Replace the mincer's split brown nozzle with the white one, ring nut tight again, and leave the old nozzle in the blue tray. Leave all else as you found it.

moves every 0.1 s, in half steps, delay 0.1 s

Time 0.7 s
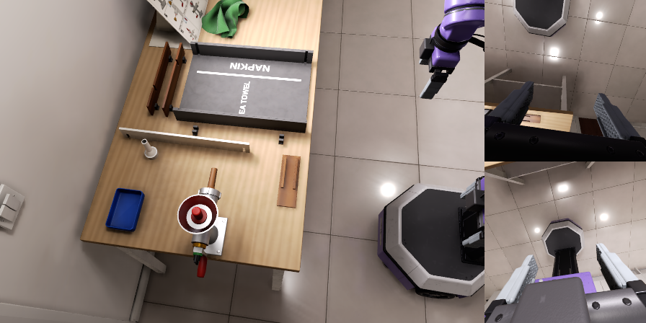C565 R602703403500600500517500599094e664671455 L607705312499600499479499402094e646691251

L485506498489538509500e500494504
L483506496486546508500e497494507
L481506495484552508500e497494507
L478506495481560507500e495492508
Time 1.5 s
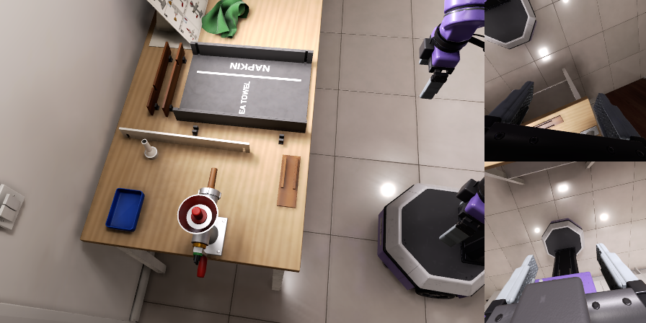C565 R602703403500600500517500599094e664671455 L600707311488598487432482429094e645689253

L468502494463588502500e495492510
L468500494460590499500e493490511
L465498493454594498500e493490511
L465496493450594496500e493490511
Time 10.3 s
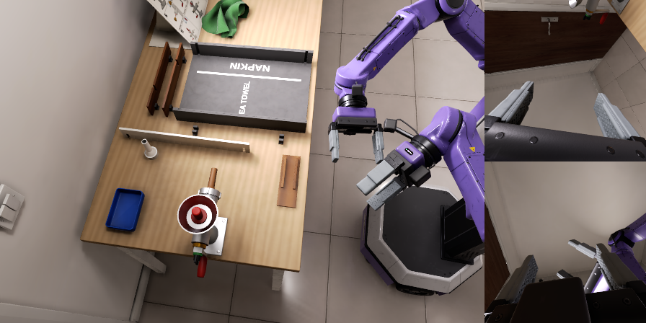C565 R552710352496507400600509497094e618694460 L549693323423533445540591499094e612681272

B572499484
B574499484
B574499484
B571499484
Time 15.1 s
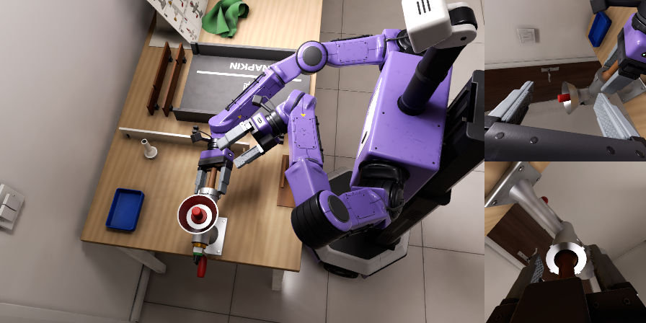C565 R460756349485500401585449487075e536731447 L476721362415528455534594495094e526680307

R498500501479500364500
R500500500484500399500
R502500499493500450463
R502500499504500526500
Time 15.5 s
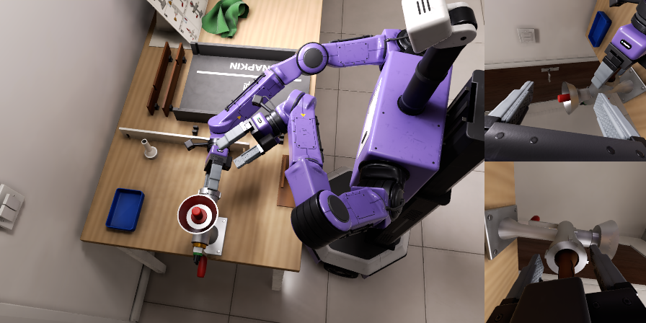C565 R460756349485500401533406495075e536730446 L476721362415528455534594495094e526680307

R501502502515500585500
R501502502521500626500
R501502502523500643500
R501504502524500650500
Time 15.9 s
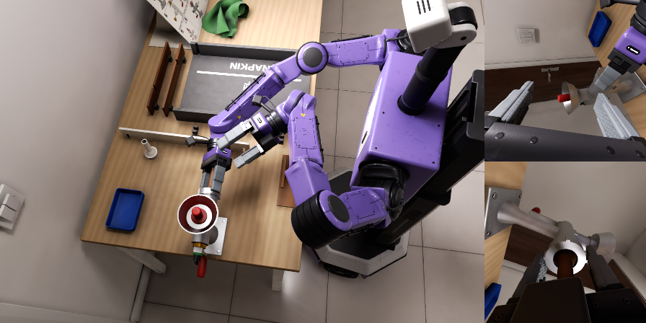C565 R460755349485500401565425491063e536731446 L476721362415528455534594495094e526680307

R501504502524500650500
R501504502526500651500
R498504501524500650500
R498504501526500651500
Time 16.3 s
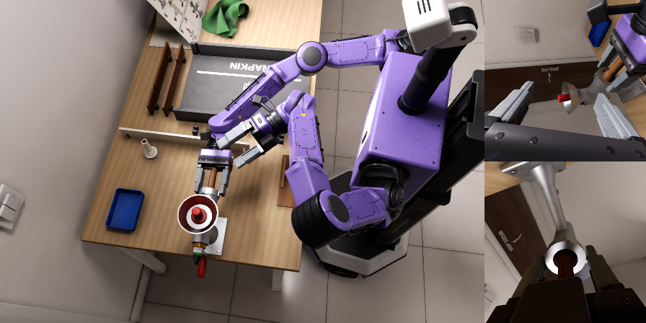C565 R460755349485500401599499485063e536732447 L476721362415528455534594495094e526680307

R498504501524500650500
R498504501523500651500e499508503
R498504501523500651500
R499504503523500651500
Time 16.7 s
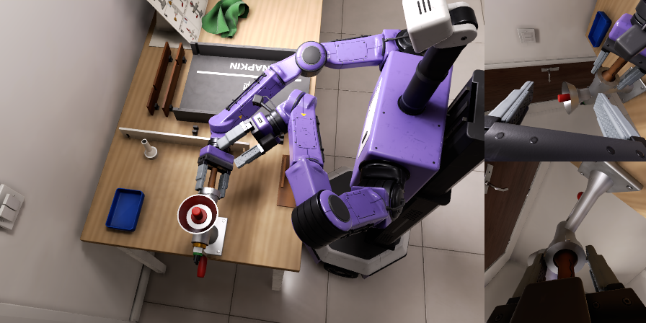C565 R460755349485500401567573490063e536734448 L476721362415528455534594495094e526680307

R498504504526500651500
R499504506526500651500
R499502506523500643500
R499502506518500604500
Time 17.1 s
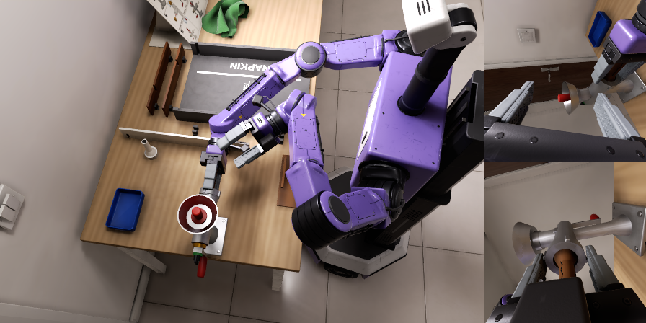C565 R461755349486500401491600501063e536735449 L476721362415528455534594495094e526681307

R499502506509500560500
hold
hold
hold
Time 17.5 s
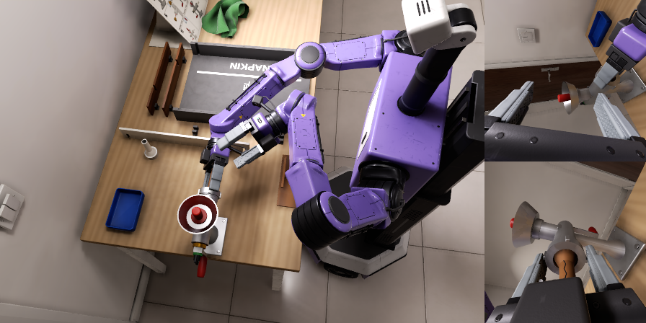C565 R461755349485500401457590506063e536737450 L476721362415528455534594495094e526681307

hold
R500502504494500457512
R500500504486500410500
R499498503481500371500
R502498499477502357500
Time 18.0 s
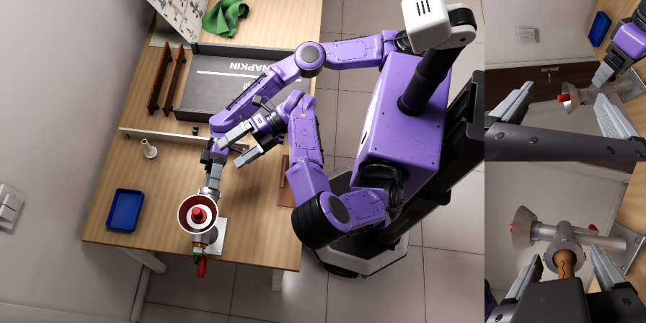C565 R460756350485500401474596504075e536736450 L476721362415528455534594495094e526681307

R501500497478502354500
R501500497477502352500
R499500498477500352500
R499500498477500352500
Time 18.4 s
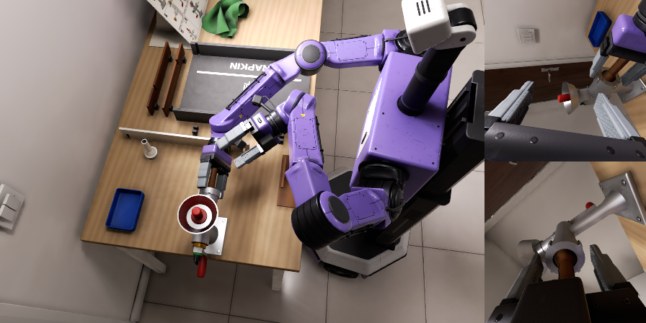C565 R461756350485500401551585493075e536734449 L476721362415528455534594495094e526681307

R499500498477500352500
R499500498478500351500
R500500500478502351500
R499498498478502351500
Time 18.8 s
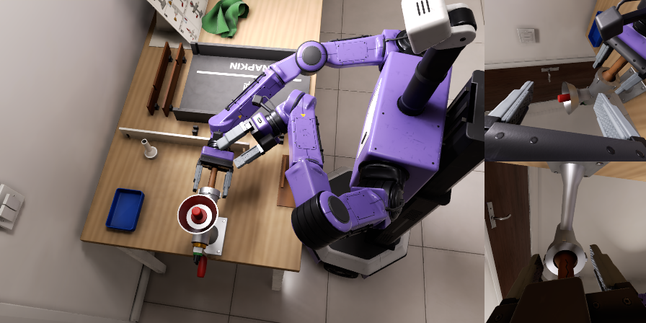C565 R460756349486500401597519486075e536732448 L476721362415528455534594495094e526681307

R501498497477502352500
R501500497477502352500
R502500499477500352500
R500500500478500358500
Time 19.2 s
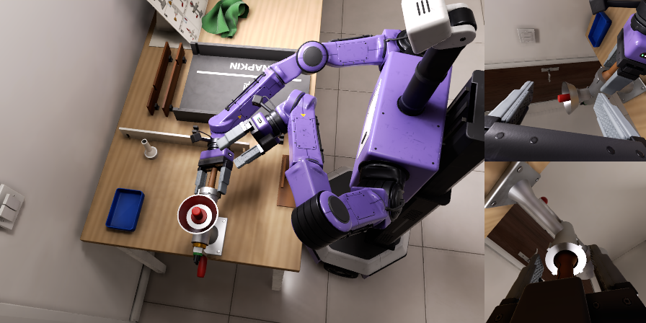C565 R460756349485501401579439488075e536730447 L476721362415528455534594495094e526681307

R500500500483500397500
R500498500492500449462
R500500500503500524500
R500500500513500586500
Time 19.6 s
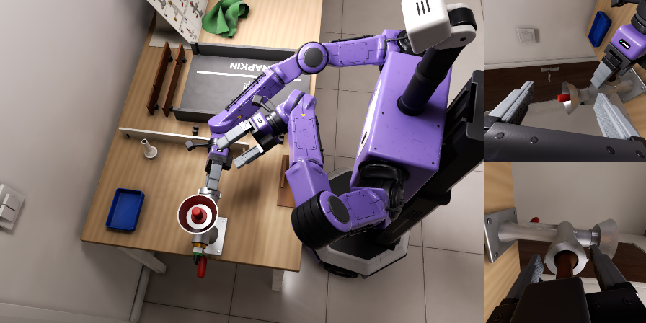C565 R460756349485500401527404496070e536730446 L476721362415528455534594495094e526681307

R500500500520500627500
R500500500523500643500
R500500500522500646500
R500500500523500648500
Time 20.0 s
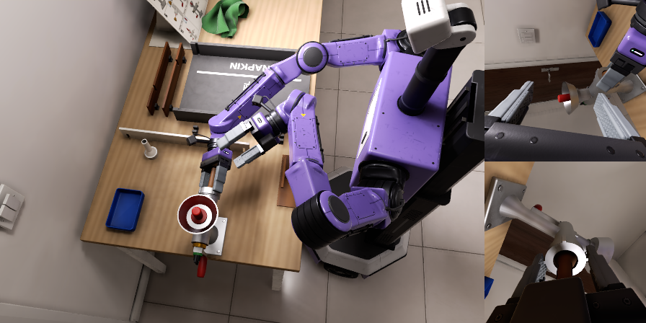C565 R460755349485500401573433489064e536731446 L476721362415528455534594495094e526681307

R500500500523500648500
R500500500523500648500
R500500500523500648500e498508504
R500500500523498648500
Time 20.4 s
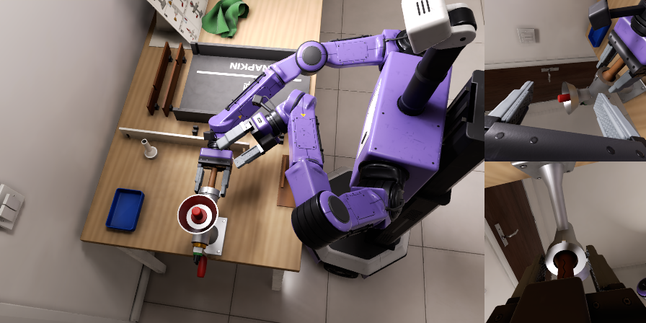C565 R460755349485500401598510485064e536732448 L476721362415528455534594495094e526681307

R500500500524498650500
R501500502524498650500
R501500502524498650500
R501500502523498648500
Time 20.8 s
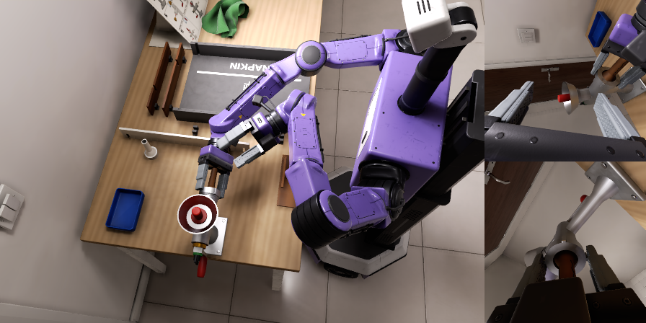C565 R460755349485500401559581491064e536734449 L476721362415528455534594495094e526680307

R502500503523498648500
R500500504524498641500
R500502504517498603500
R502502503510500557500
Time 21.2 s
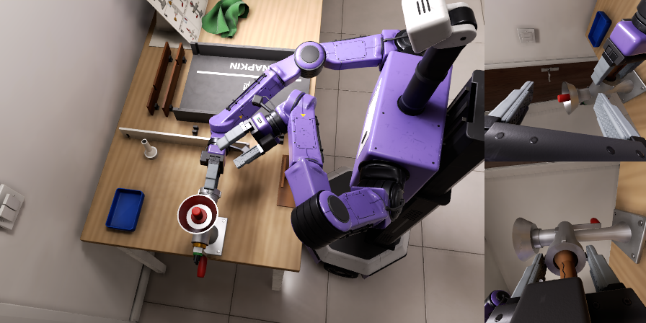C565 R460755349485500401481598503064e536736450 L476721362415528455534594495094e526680307

hold
R502502503501500506500
hold
hold
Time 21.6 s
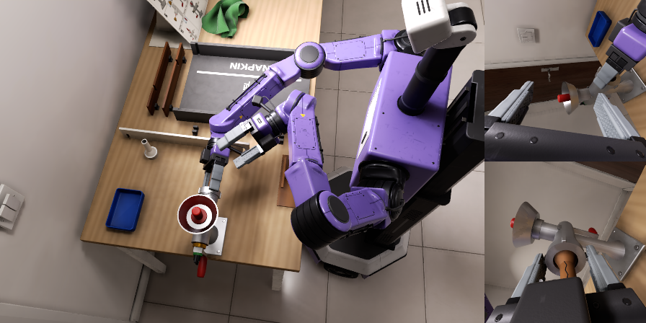C565 R460755349485500401457590506064e536737450 L476721362415528455534594495094e526680307

R501498502
hold
hold
hold
R501500502500500500500
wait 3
R501500502494500452510
R501502502487500407500
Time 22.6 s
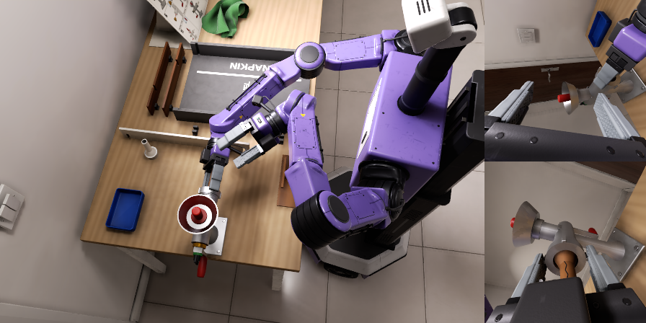C565 R460755349485500401456590506064e536737450 L476721362415528455534594495094e526680307

R501500502480500369500
R500500500477500357500
R500500500478500354500
R499500498477500352500
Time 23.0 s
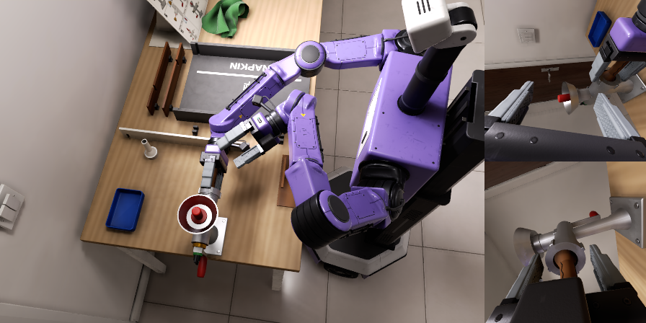C565 R460755350485500401513599498074e536735450 L476721362415528455534594495094e526680307

R499498498478500351500
R501498497478502351500
R500500500478502351500
R500500500477502352500
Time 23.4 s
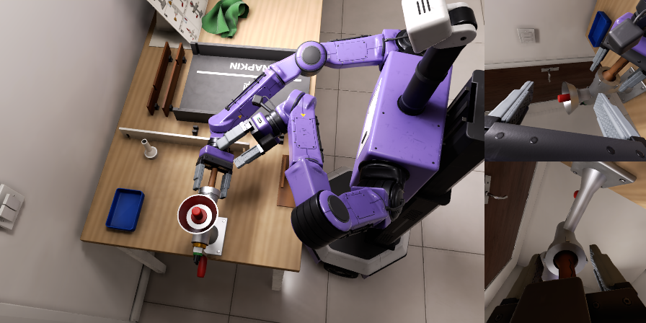C565 R460756349486501401582557489074e536733448 L476721362415528455534594495094e526680307

R500500500477502352500
R501500497477500352500
R501500497477500352500
R501500497477500352500
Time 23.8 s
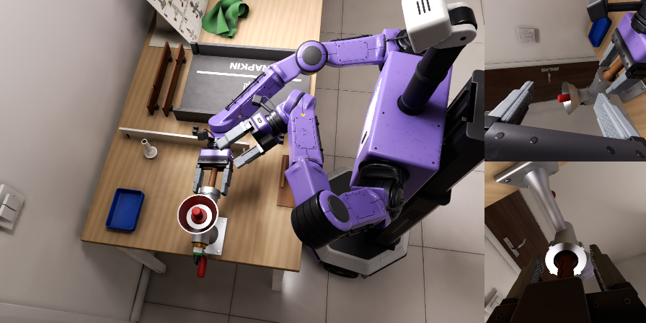C565 R460756349485501401593467486074e536731447 L476721362415528455534594495094e526680307

R499500498478502351500
R499500498478502358500
R500498500485502396500
R500500500492500449463
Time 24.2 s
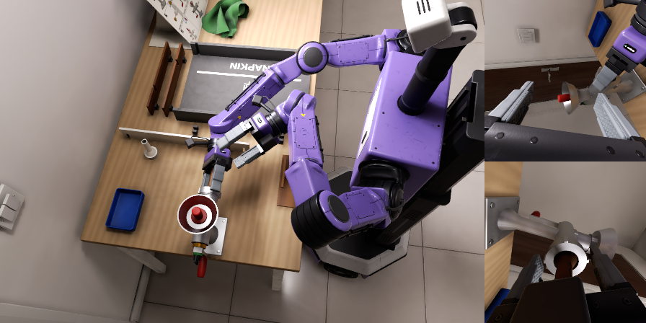C565 R460756349485500401540408494074e536730446 L476721362415528455534594495094e526680307

R500498500503500524500
R500500500513500586500
R498500501520500627500
R498500501523498643500
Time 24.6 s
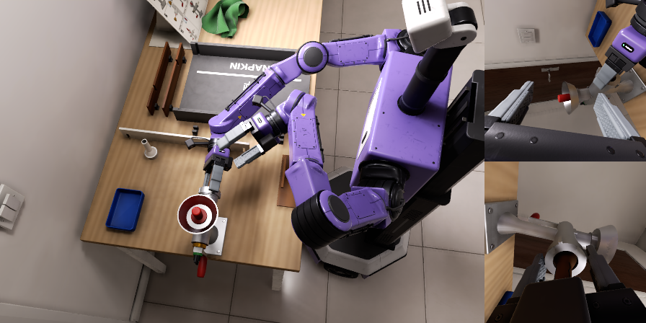C565 R460755349485500401542409493065e536730446 L476721362415528455534594495094e526680307

R498500501523498648500
R498500501523498648500
R500500500522498649500
R500500500522498649500
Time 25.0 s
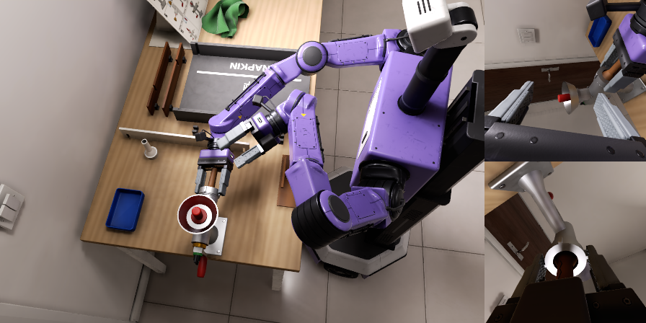C565 R460755349485501401597479485065e536732447 L476721362415528455534594495094e526680307

R500500500522498649500
R501500502523498648500
R501500502523498648500
R501500502523498648500
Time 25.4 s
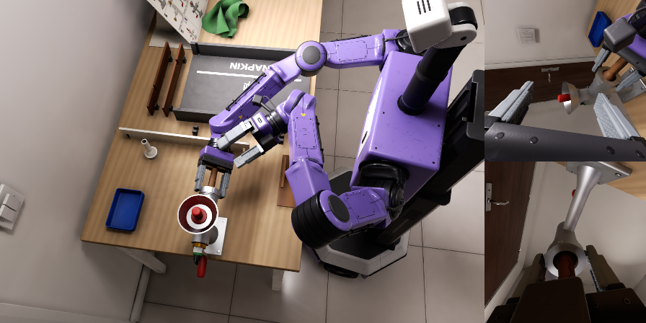C565 R460755349485500401580558488065e536734448 L476721362415528455534594495094e526680307

R501500502524498650500e499508503
R501500502524498650500
R500500504524498650500
R500500504524498641500
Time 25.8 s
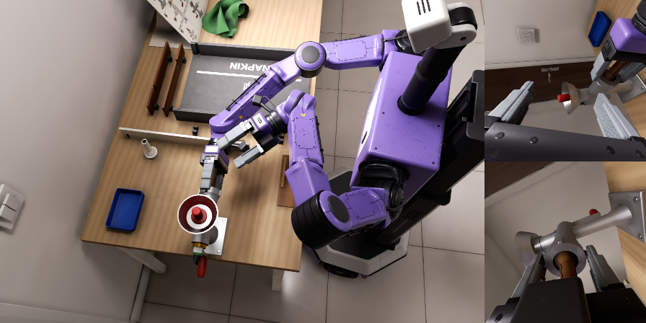C565 R460755349485500401511599498065e536736449 L476721362415528455534594495094e526680307

R500500504518498602500
R500502504510500557500
hold
hold
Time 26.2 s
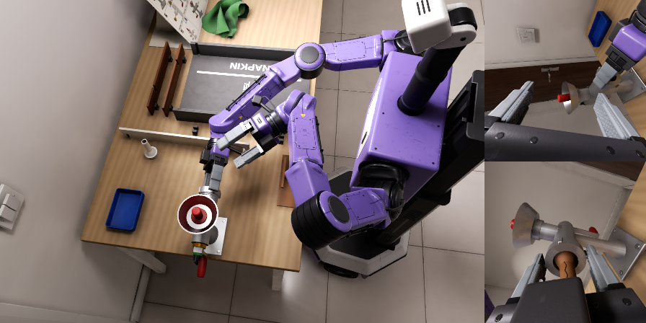C565 R460755349485500401457590506065e536737450 L476721362415528455534594495094e526680307

hold
R500502504502500499500
hold
hold
hold
R501500502500500500500
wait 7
R501500502494500452510
R500500504487500407500
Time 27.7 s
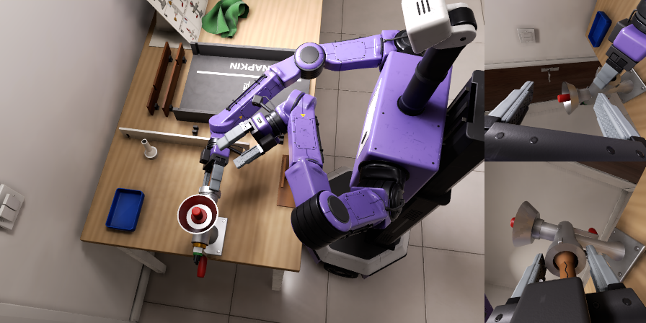C565 R460755349485500401456589506065e536738450 L476721362415528455534594495094e526680307

R500502504482500368500
R500502504479500356500
R501500502478500351500
R502500499478500351500
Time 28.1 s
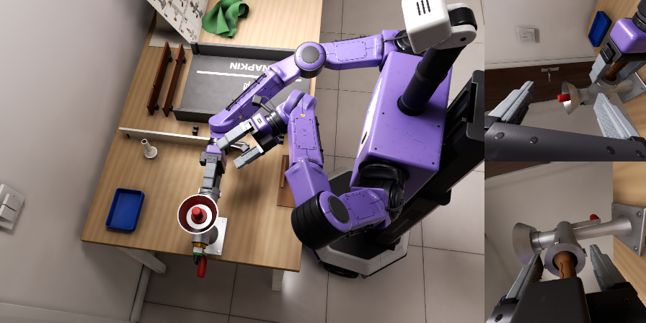C565 R460756350485500401512599498075e536736450 L476721362415528455534594495094e526680307

R501498497478500351500
R501500497478502351500
R499500498478502351500
R500500500477502352500
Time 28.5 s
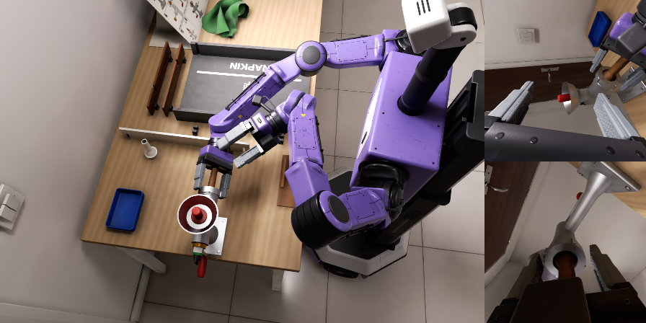C565 R460756349486501401581557488075e536733448 L476721362415528455534594495094e526680307

R500500500477502352500
R499500498476502350500
R499498498477500352500
R499498498477500352500
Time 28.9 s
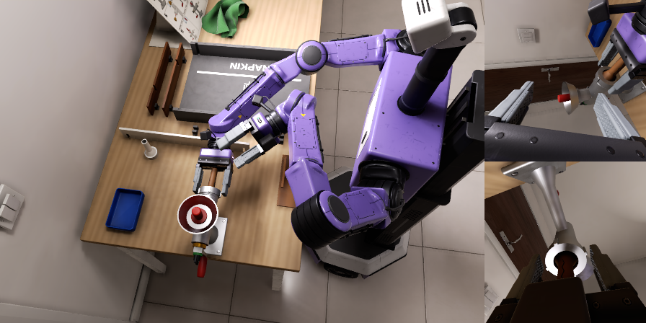C565 R460756349485500401596477485075e536731448 L476721362415528455534594495094e526680307

R502498499477500352500
R500500500478500358500
R500500500485500396500
R500500500493500450463
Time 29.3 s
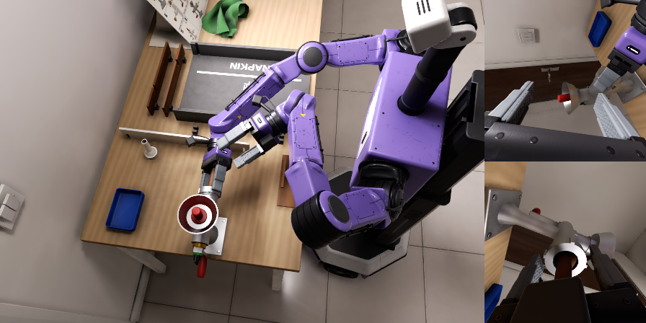C565 R460755349485500401548413493075e536730446 L476721362415528455534594495094e526680307

R500500500505500523500
R500500500513500586500
R500500500520500627500
R500502500523500643500
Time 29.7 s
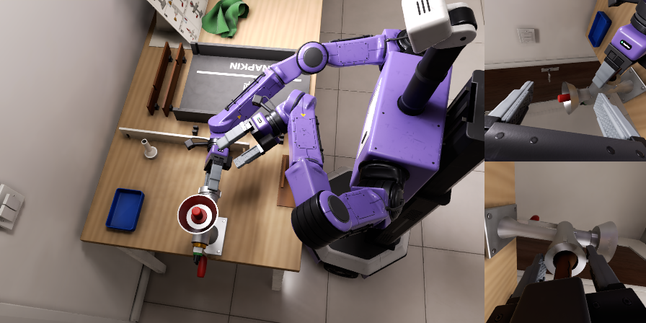C565 R460755349486500401542409494064e536730446 L476721362415528455534594495094e526680307

R500502500522500646500
R500502500523500648500
R500502500523500648500
R500502500523500648500
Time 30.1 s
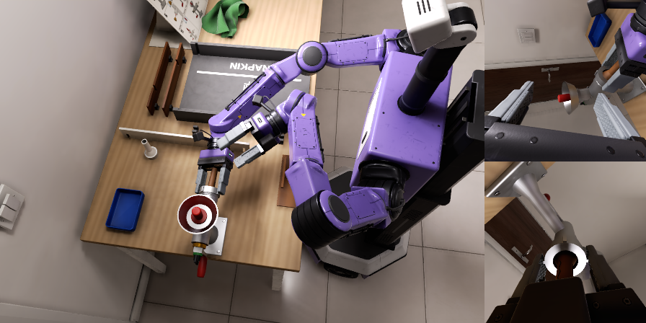C565 R460755349485500401590459487064e536732447 L476721362415528455534594495094e526680307

R500502500523500648500
R500502500523498648500
R500502500524498650500
R500502500523498648500e501506502
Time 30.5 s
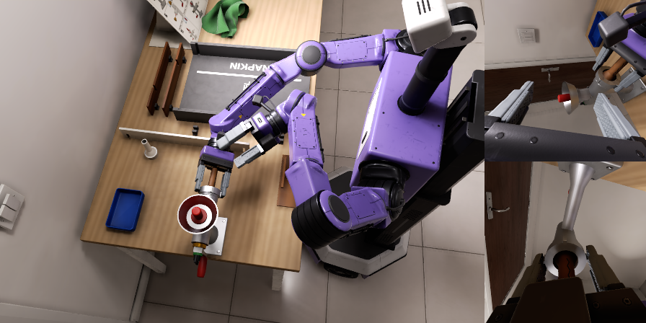C565 R460755349485500401586549487064e536734449 L476721362415528455534594495094e526680307

R498502501523498648500
R499502503523498648500
R499502503524500650500
R500502504522500642500
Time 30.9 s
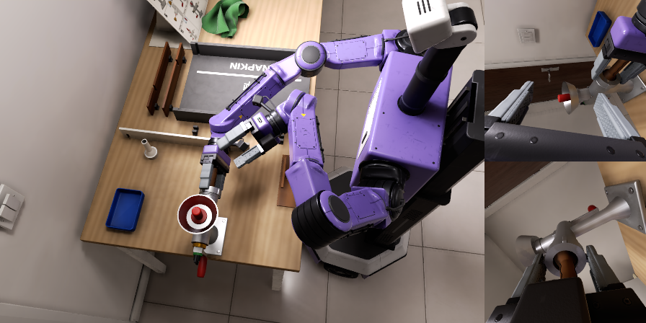C565 R460755349485500401521598497064e536735449 L476721362415528455534594495094e526680307

R500500504517500603500
R499500503510500557500
hold
R499500503
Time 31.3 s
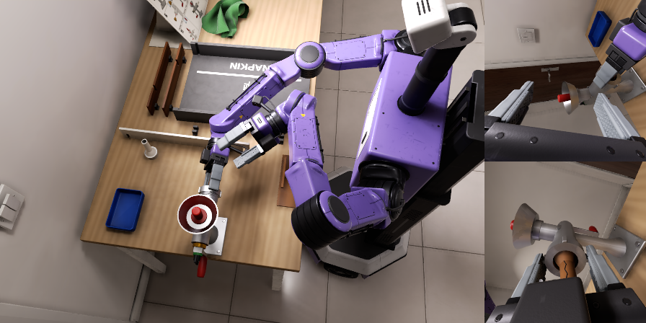C565 R460755350485500401459591506064e536737450 L476721362415528455534594495094e526680307

hold
hold
R499500503495500454511
R499500503488500409500
R499500503480500369500
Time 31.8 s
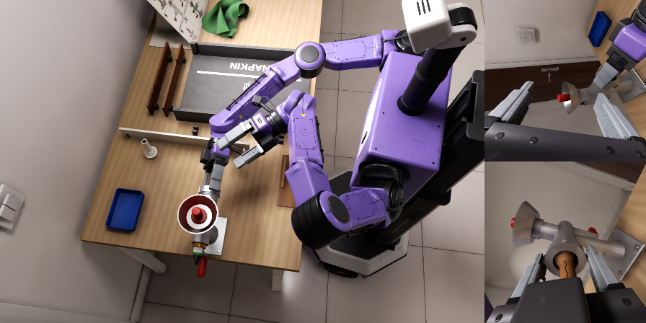C565 R460755350485500401460591506070e536737450 L476721362415528455534594495094e526680307

R502500499477500357500
R501500497477500352500
R501500497477500352500
R499500498478500351500
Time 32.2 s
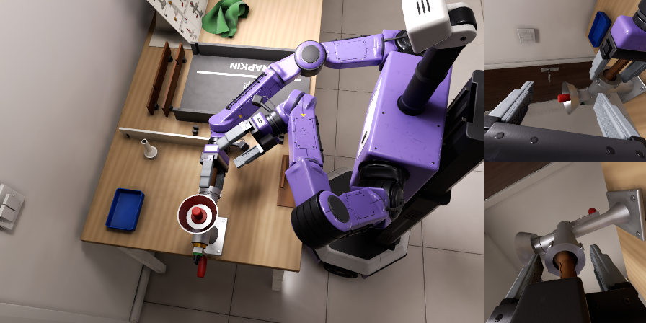C565 R460756350485500401533594495075e536735450 L476721362415528455534594495094e526680307

R500500500478502351500
R500498500478502351500
R500498500477502352500
R500500500477500352500
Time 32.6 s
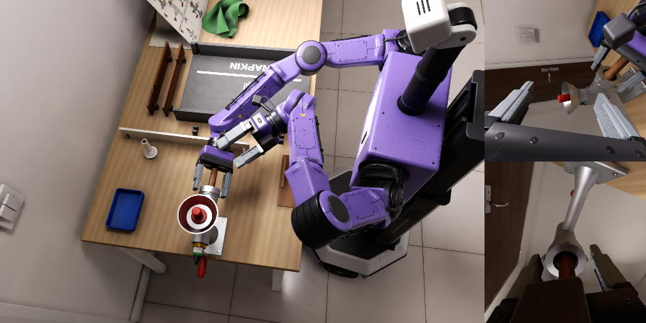C565 R460756350485501401591538487075e536732448 L476721362415528455534594495094e526680307

R500500500477500352500
R499500498477500352500
R501500497477502352500
R501500497478502351500
